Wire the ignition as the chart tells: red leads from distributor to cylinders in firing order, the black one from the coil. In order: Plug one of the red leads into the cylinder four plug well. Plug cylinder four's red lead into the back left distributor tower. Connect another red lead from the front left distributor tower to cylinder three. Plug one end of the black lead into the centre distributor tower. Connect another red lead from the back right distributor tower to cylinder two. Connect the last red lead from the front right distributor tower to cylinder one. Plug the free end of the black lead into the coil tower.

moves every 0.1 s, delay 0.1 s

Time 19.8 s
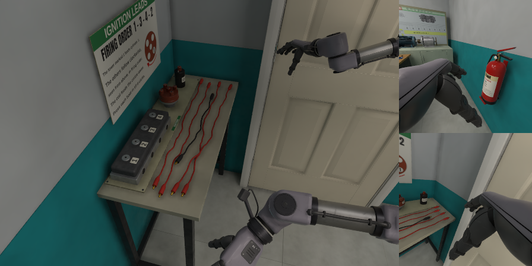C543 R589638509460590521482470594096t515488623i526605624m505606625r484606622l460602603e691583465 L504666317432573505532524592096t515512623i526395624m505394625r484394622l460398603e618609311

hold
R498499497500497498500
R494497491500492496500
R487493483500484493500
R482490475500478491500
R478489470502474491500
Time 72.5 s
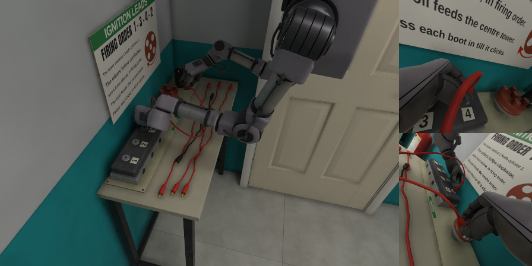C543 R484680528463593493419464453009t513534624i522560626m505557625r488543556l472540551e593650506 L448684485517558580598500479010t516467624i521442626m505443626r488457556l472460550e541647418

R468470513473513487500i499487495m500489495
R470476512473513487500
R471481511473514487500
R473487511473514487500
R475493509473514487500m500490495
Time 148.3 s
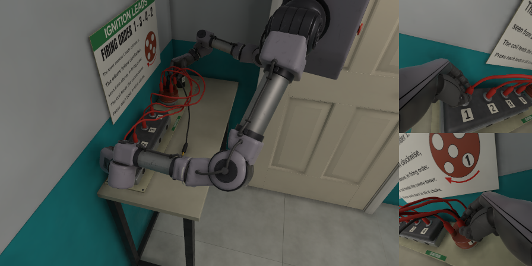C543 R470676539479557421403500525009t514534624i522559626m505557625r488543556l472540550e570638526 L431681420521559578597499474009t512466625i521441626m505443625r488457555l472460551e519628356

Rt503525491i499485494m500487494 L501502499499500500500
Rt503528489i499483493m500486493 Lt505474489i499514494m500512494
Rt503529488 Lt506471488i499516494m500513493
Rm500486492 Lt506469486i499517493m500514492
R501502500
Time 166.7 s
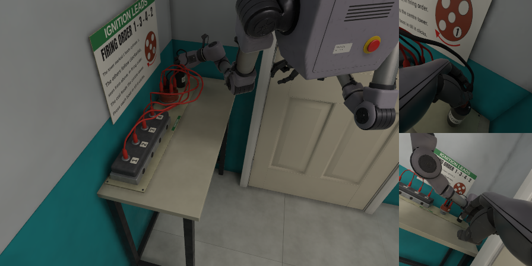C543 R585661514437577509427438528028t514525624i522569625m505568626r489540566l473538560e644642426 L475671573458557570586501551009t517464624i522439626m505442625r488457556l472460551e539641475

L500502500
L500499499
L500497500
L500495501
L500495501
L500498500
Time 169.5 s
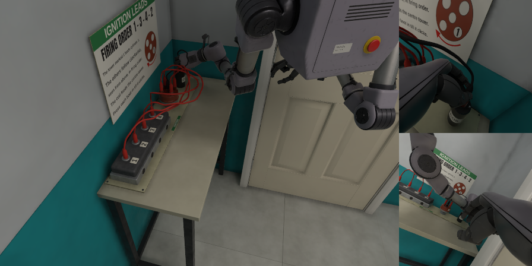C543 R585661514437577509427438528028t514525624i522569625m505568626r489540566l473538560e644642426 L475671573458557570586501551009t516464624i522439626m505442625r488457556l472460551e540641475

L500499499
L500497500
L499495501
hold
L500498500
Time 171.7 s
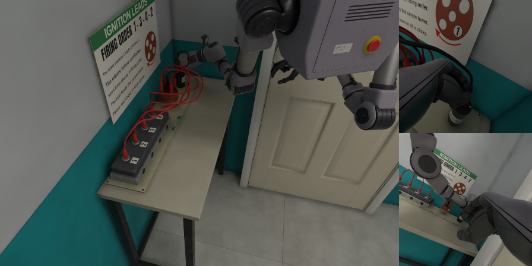C543 R586661514437578509427438528028t514525624i522569625m505568626r489540566l473538560e644642426 L474672573458558570586500551009t515465624i522440625m505442625r488457556l472460551e539641476

hold
hold
hold
L502504503
L503506504
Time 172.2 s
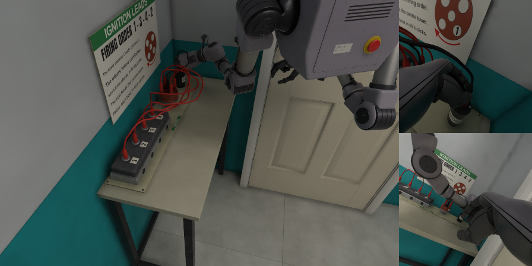C543 R586661514437578509427438528028t514525624i522569625m505568626r489540566l473538560e644642426 L474672573458558570586500551009t515465624i522440625m505443625r488457556l472460551e539640476

L503507503
L503507502
L503509501
L503510501
L503511500
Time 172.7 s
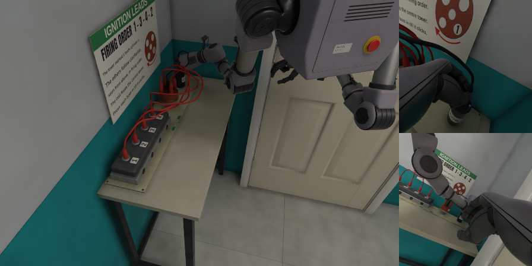C543 R585661514437577509427438528028t514525624i522569625m505568626r489540566l473538560e644642426 L475673573457557570586501551009t515465624i522440625m505442625r488457556l472460551e539640476

L503512499
L503512499
L504512498
hold
hold
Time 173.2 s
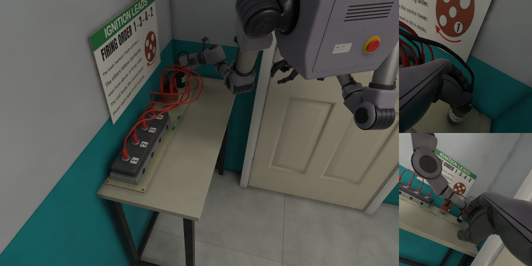C543 R585661515437577509427438528028t514525624i522569625m505568626r489540566l473538560e644642426 L475674573457556571586501551009t516465624i522440625m505442624r488457556l472460551e539640476

L503508499t503480493i499512496m500510496
L502505499500500499500t499500500i500501500m500501500
L501503499500500500500t500501500i500499500m500499500
L501501500
L500499500t500500499i500500499m500498500
L500498499t500501500i500500499
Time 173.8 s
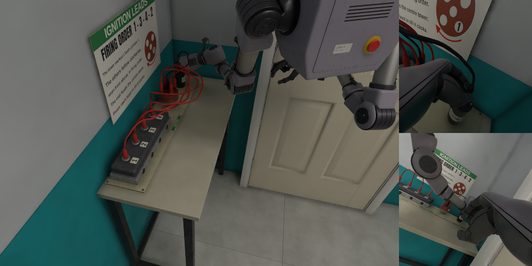C543 R586661514437578509427438528028t514525624i522569625m505568626r489540566l473538560e644642426 L475675573457556571586501551013t516467625i522438626m505442625r488457556l472460551e539641476

L503494494t500505500i500496500m500495500
L506490489t500509500i501491500m500492500r500502505l500501504
L509486485t499507500i501493501r500501505l501503505
L510485483t499503500i500498500r500501505l501502506
L508486486r500501505l500501504
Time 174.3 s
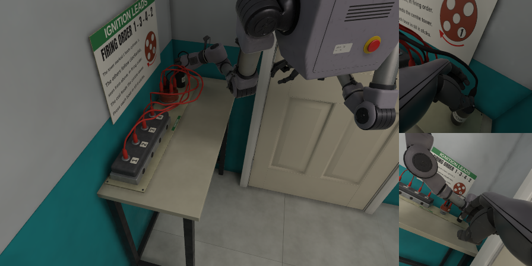C543 R586660514437577509427438528028t514525624i522569625m505568626r489540566l473538560e644642426 L477671569457557571586501551028t516475624i523430625m505433625r488458559l473461554e542643471

L506491490500500500500r500501505l500500503
L503495496i500501500r500501504
hold
L500500500
hold
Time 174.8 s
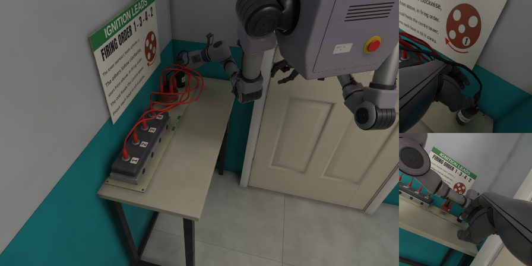C543 R586661514437578509427438528028t514525624i522569625m505568626r489540566l473538560e644642426 L480666565458557571586501551028t515475624i522432625m505432625r489460566l473462559e546644467

B500499500
B496493500
B490482500
B482469500
B475457500
L503502499 B471450500
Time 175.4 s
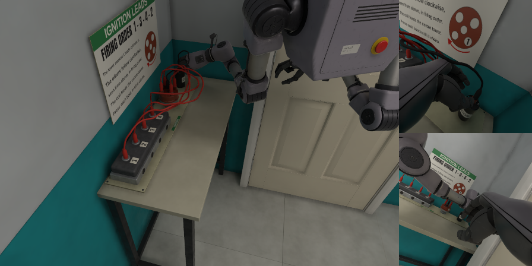C543 R592660513437577509427438528028t514525624i522569625m505568626r489540566l473538560e651642424 L486666563457557571586501551028t515475624i522432625m505432625r489460566l473462559e553644465

B470447499
B470448499
B472451500
B476458500
B483469500
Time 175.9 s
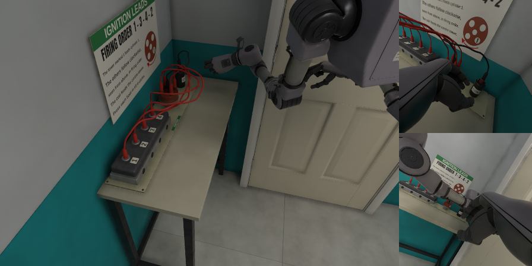C543 R623661505438578509427438529028t514525624i522569625m505568626r489540566l473538560e680642416 L517667555458557571586501551028t515475624i522432625m505432625r489460566l473462559e582644457

B491483500
hold
hold
hold
hold
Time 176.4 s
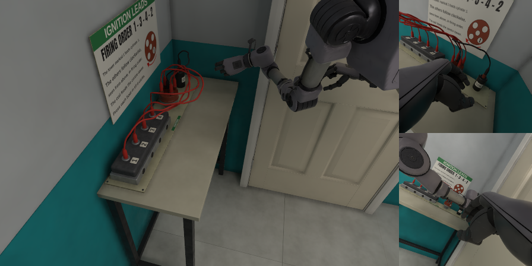C543 R632661502437577509427438529028t514525624i522569625m505568626r489540566l473538560e690642414 L526666553457557571586501551028t515475624i522432625m505432625r489460566l473462559e592644455

hold
hold
hold
hold
hold
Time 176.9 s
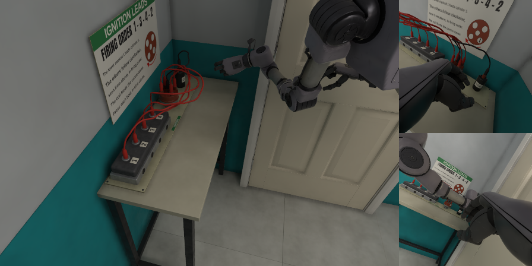C543 R632661502437577509427438529028t514525624i522569625m505568626r489540566l473538560e690642414 L526667553458557571586501551028t515475624i522432625m505432625r489460566l473462559e592644455

hold
hold
hold
hold
hold
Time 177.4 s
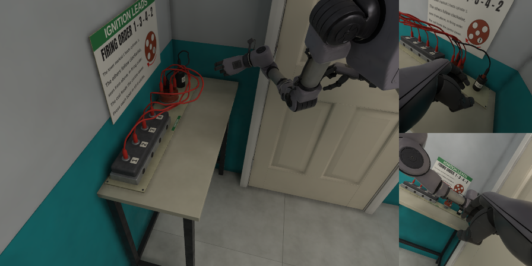C543 R632661502437577509427438529028t514525624i522569625m505568626r489540566l473538560e690642414 L526667553458557571586501551028t515475624i522432625m505432625r489460566l473462559e592644455

done
